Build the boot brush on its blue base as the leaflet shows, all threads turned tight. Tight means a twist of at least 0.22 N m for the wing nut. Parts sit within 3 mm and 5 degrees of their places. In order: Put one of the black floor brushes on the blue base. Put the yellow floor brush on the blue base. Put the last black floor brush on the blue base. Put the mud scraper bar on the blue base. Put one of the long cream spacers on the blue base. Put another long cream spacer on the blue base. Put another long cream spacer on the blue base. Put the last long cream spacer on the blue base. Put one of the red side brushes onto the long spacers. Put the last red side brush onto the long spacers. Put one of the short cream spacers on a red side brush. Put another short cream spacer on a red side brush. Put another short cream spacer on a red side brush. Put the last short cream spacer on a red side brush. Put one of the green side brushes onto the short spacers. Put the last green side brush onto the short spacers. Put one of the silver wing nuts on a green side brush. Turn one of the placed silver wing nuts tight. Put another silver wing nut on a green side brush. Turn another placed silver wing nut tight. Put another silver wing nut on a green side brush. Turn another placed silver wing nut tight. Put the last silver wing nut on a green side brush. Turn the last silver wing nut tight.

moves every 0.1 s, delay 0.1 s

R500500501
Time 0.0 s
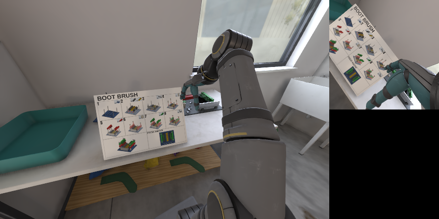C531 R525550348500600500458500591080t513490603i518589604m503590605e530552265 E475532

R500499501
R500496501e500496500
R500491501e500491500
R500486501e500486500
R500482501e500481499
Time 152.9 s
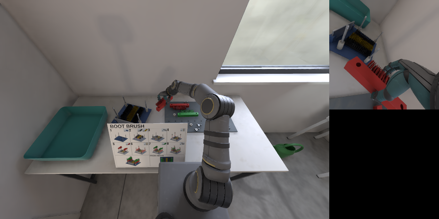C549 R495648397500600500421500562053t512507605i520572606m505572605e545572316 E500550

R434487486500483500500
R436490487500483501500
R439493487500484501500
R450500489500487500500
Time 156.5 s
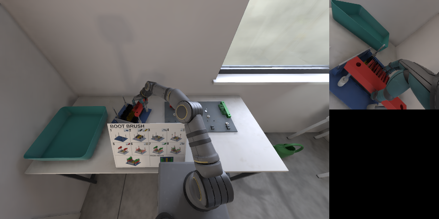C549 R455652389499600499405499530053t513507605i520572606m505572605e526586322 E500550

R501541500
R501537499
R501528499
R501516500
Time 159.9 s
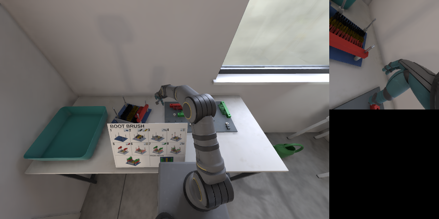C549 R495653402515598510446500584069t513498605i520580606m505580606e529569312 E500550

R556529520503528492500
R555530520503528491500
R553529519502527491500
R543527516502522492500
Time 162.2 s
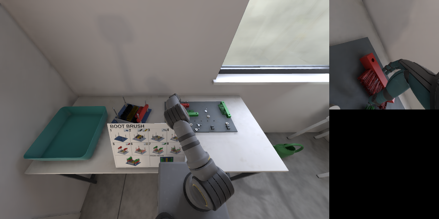C549 R531678413534594500500500600069t513498605i520580606m505580606e514591319 E500550

hold
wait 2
Rt500502500m500498500
Rt500508500i500494500m500492500
Rt500511500i500490500m500488500
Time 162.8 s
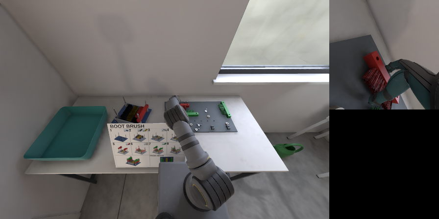C549 R531681413534594500500500600068t513499605i520580606m505580606e514593320 E500550

Rt500511500i500491500m500488500
Rt500506500i500491499m500495500
Rt500501500i500503500m500499500
Rt500506500i500502500m500497499
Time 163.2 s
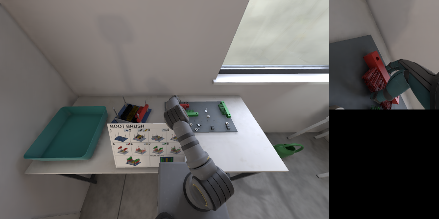C549 R531681413534594500500500600053t513505605i520571606m505571606e514593320 E500550

Rt500511500i499500500m500495499
Rt500512500i499496500
Rm500493499
Ri500496500
Rt500510499
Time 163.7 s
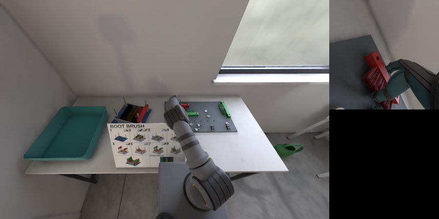C549 R531681413534594500500500600053t513507605i520572606m505572606e514593320 E500550

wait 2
R501489500
R501479500
R501467500
R501464500
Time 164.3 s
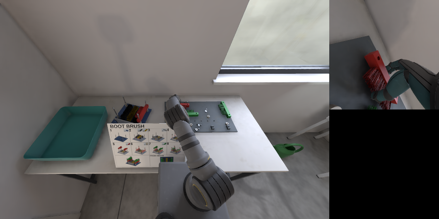C549 R532677413534594500500500600053t513507605i520572606m505572606e514591319 E500550

R500473500
hold
R501497500
R501499500
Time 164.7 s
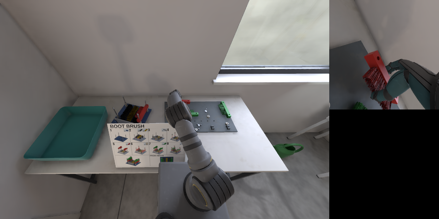C549 R531668413534594500500500600053t513507605i520572606m505572606e515585318 E500550

hold
B500501500
B500509500
B500523501
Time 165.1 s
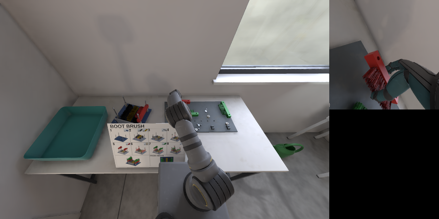C549 R531668413534594500500500600053t513507605i520572606m505572606e514585317 E500550

B500538501
B500549501
B500555501
B500555501
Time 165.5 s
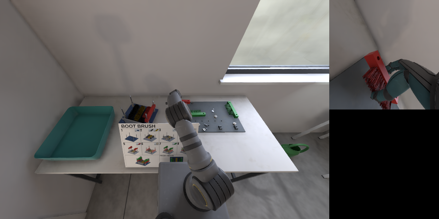C549 R531668413534594500500500600053t513507605i520572606m505572606e518585317 E500550

B501550501
B501540501
B500526501
hold
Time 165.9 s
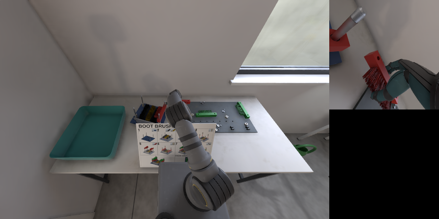C549 R532668413534594500500500600053t513507605i520572606m506572606e518585317 E500550

hold
hold
hold
hold
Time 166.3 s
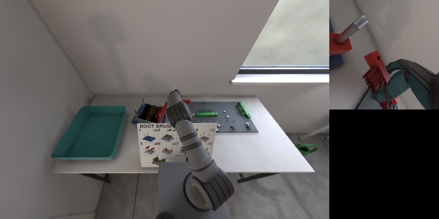C549 R531668413534594500500500600053t513507605i520572606m506572606e515585317 E500550

hold
hold
R499480500500499500500
R496461499500498500500
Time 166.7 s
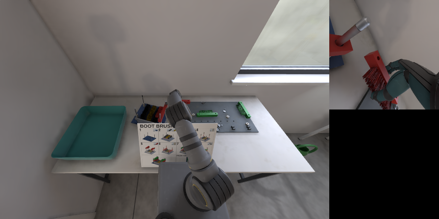C549 R531668413534594500500500600053t513507605i520572606m506572606e515585317 E500550

R491448498500496500500
R485449496500493500500
R475458495500488500500
R465469493500483500500
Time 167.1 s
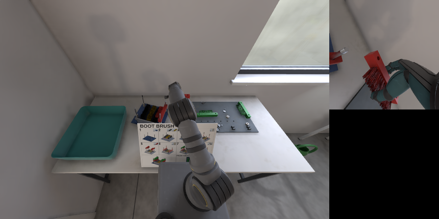C549 R527650412534594503493500600053t513507605i520572606m506572606e517576313 E500550

R453482490500478500500
R444490488500473500500
R438495487500470500500
R437497487500469500500
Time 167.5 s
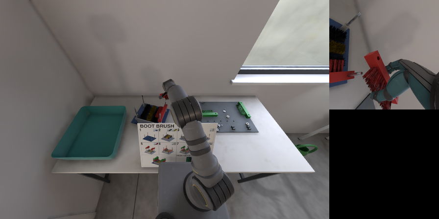C549 R509643409532594512464500593053t513507605i520572606m506572606e518569308 E500550

R436498487500469500500
R435498488500469500500
R435498488499469501500
R436498487499469501500
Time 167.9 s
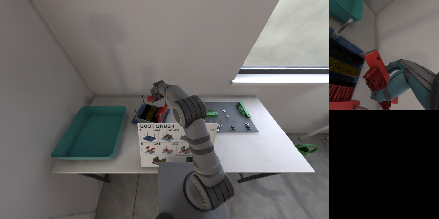C549 R484643404525594524431500572053t513507605i520572606m506572606e521568309 E500550

R438498487500469501500t499510500i500497500
R441499488500471501500
R451505491500476501500
R465511494500482501500
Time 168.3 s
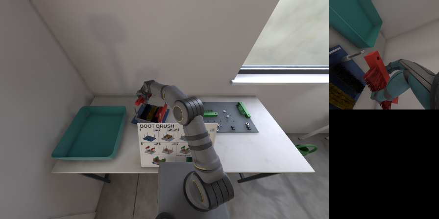C549 R461643400514594531409500541053t512507605i520572606m506572606e522574314 E500550

R481510497500490501500
hold
R499500499500499500500
hold
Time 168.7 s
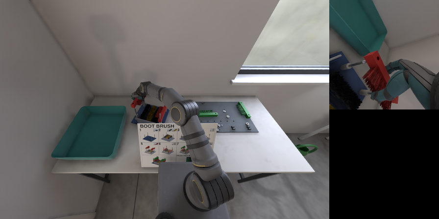C549 R453646399510594533404500529053t512507605i520572606m506572606e520581317 E500550

hold
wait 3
R501500500501501500500
R502501499503502500500
R502503499
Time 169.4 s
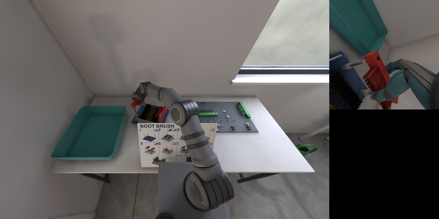C549 R453646399511594533404500529053t512507605i520572606m506572606e520581317 E500550

R502504499
R501505500
R501505500
R501505500
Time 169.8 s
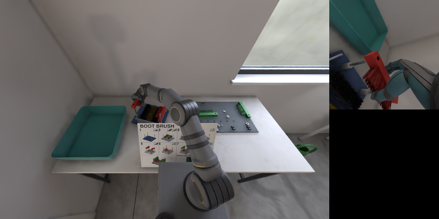C549 R454648398511593535405500530053t512507605i520572606m506572606e519580317 E500550

R501505500
Rt501511500
R501501500
hold
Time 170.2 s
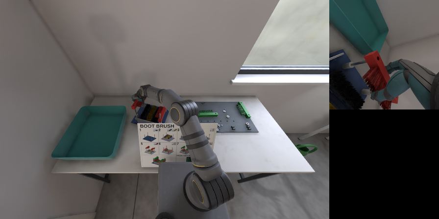C549 R454650399511593535405500530053t513507605i520572606m506572606e519581317 E500550

hold
hold
hold
R502498500
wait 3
R501512500
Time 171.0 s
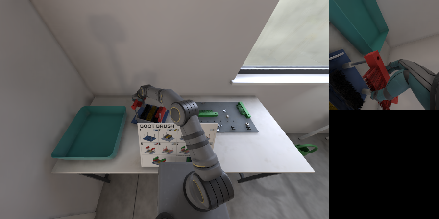C549 R454650399511593535405500530053t513507605i520572606m506572606e519581317 E500550

R501526500
R501538500
R501541500
R501537500
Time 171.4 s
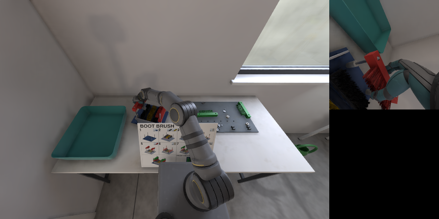C549 R454658399511593535405500530053t513507605i520572606m506572606e519584319 E500550

R501529500
R501516500
hold
hold
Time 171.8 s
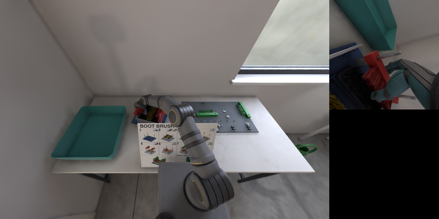C549 R454669399511593535405500530053t513507605i520572606m506572606e518591321 E500550

hold
Rt500505500i500498500m500496500
Rt501500500i500499500m500499500
Rt500499500i500501500m500501500
Rt500499500i500502500m500502500
Rt500498500i500503500m500502500
R501500500t500497500i500503500m500503500
Rt500494500i500505500m500507500
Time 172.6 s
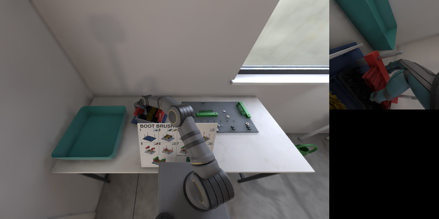C549 R454669399511593535405500530058t513504605i520575606m506574606e518591321 E500550

Ri500505500
hold
hold
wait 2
R501488500
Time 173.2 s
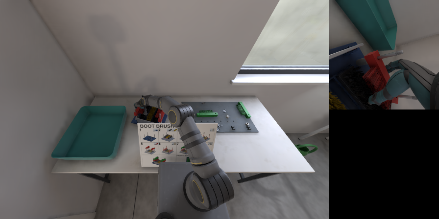C549 R454670399511593535405500530069t513498605i520580606m506581606e518591321 E500550

R502477499
R507468498499500500500
R513468497499501500500
R512477498499501500500
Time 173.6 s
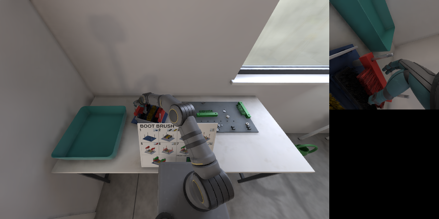C549 R454663398511593535405500530069t513498605i520580606m506581606e519587320 E500550

hold
hold
hold
hold
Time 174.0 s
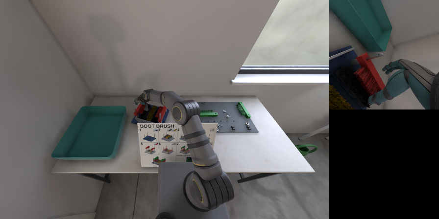C549 R457658398511593534405500531069t513498605i520580606m506581606e521582319 E500550

hold
R521494496499501501500t500504499i500496499m500496499
R541490492497502501500t500509499i500491499m500490499
R559487488496502501500t499510500i500489500m500489500
R565488486495502502500t499512500i500487500m500488500
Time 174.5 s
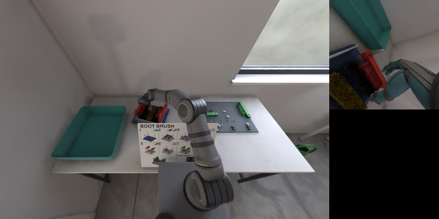C549 R466655396511594532405500533057t513505604i520574605m506574605e527578318 E500550

R568488486495503502500t500512500i500488500m500488500
R568488486494503502500t500509500i500495500m500495500
R568489486494503501500t500503500i500497500m500495500
R568489486494503502500t500498500m500499500
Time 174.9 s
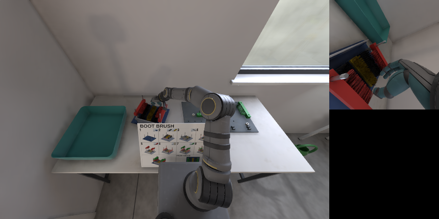C549 R491651391510596526407500536033t513517605i520562605m506563605e545569313 E500550

R569489486495503502500t501506499i499495500m500495499
R569489486495503502500t500502500i500499500m500499500
R568489486494503502500t500506499i499497499m500497499e531492475
R568489486494503502500t500499500i500501500m500501500
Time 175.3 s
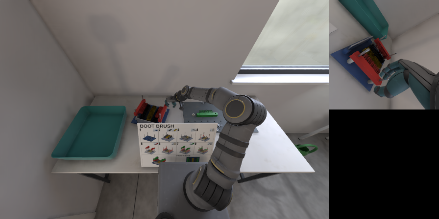C549 R516647385508598519408500540028t513519604i520559605m506560605e561565305 E500550

R567489486495503502500
R567489486495503502500
R567490486495502502500
R566492487495503502500
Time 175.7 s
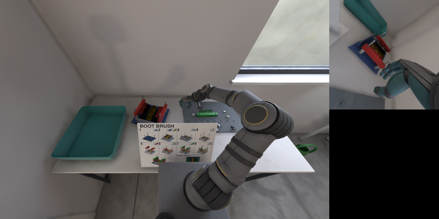C549 R540643380506599513410500543029t513519604i520560605m506560605e570563296 E500550

R565496487495503502500
R562501488495503502500
R555512489496502502500
R549523490496502501500
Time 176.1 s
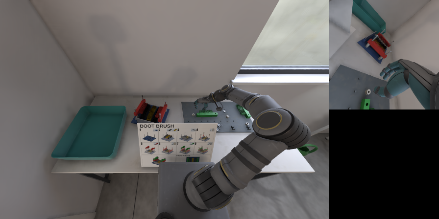C549 R564642375503600507411500546029t513519604i520560605m506560605e578565291 E500550

R544536491497502501500
R542546491497502501500
R540552492497502501500
R537552492497502501500
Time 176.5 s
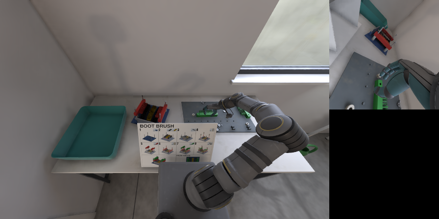C549 R581656371501600503413500548029t513519604i520560605m506560605e586573292 E500550

R531546494
R525537495498501500500
R515522497
hold
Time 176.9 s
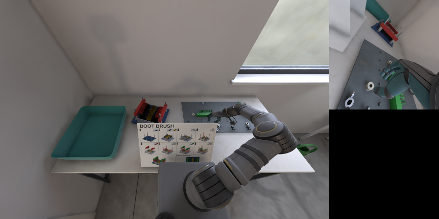C549 R592673368500600500413500550029t513518604i520560605m506560605e592585295 E500550

hold
R499500500
hold
hold
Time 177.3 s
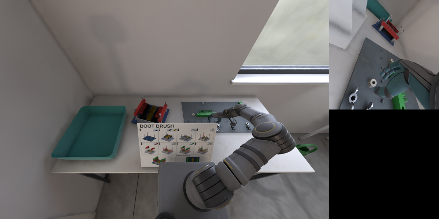C549 R592674368501600499413501550029t513518604i520560605m506560605e593587295 E500550

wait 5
R499500501
hold
hold
hold
R498509498501500501500
R497517496
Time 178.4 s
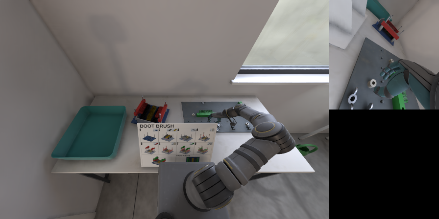C549 R592674368501600500413501550029t513518604i520560605m506560605e593587295 E500550

R497522496
R499519498
R500512500
hold
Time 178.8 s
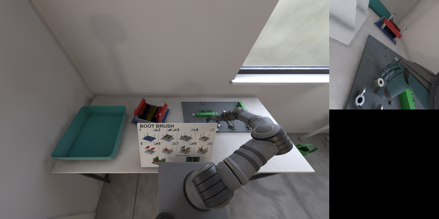C549 R591681367500600500413500550029t513518604i520560605m506560605e594591295 E500550

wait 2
Rt500502500i500497500m500498500
Rt500504500i500495500m500496500
Rt500504500i500495500
Rt500504500i500495500m500496500
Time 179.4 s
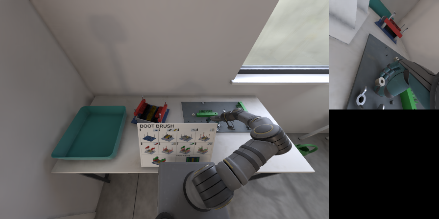C549 R591682367500600500413500550025t513520604i520557605m506559605e594592296 E500550

Rt500503500i500495500m500496500
Rt500503500i500495500m500496500
Rt499503500i500495500m500496500
Rt500499500i500500499m500496500
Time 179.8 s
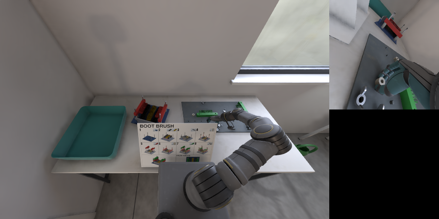C549 R591682367500600500413500550016t513524604i520552606m506554605e594592296 E500550

Ri500501499m500496500
Rt500501499i500498499m499500500
Rt500507499i499495500m500500499
Rt500508498
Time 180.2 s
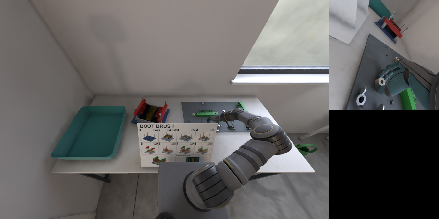C549 R591682367500600500413500550016t513523604i520551605m506550605e594592296 E500550

Rt501505499
Rt501505499m500498500
Rt501505499i499495498
hold
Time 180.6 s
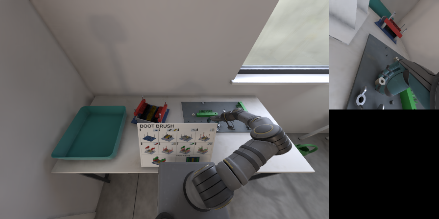C549 R591682367500600500413500550014t512524604i520551606m506551605e594591296 E500550

Rt501506499
hold
R499499500
R497490501t502507499
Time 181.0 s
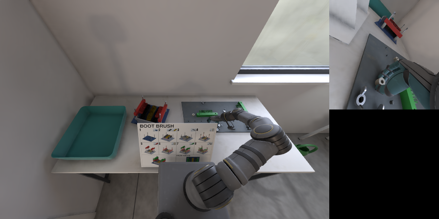C549 R591682367500600500413500550013t512524604i520550606m506550605e594592296 E500550

R492481503
R481475508
R469474513t501507498
R456474519
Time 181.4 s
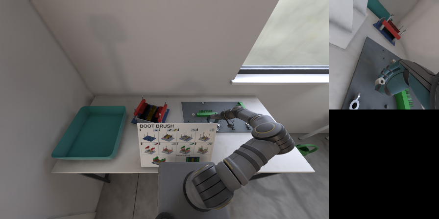C549 R588676368500600500413500550013t513524605i520550606m506550605e593587295 E500550

R447475522i499495498m499498499
R443475524t501507498
R442476524
R441476524m500498499
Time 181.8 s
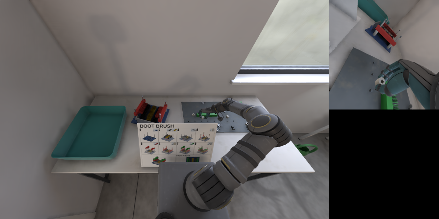C549 R571667376500600500413500550013t513525604i520550605m505550605e586580299 E500550

R441476525t501508498i499494498
R442476524
R442475525
R442476524
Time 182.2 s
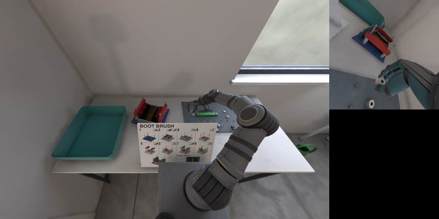C549 R549658385500600500413500550013t513525604i520550605m505550605e576575305 E500550

R442476524
R443477524
R443479524
R445483523
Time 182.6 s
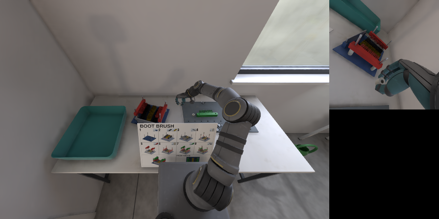C549 R527649394500600500413500550013t513525604i520550605m505550605e564574312 E500550

R447488521
R457498518
R467507513
R482509508
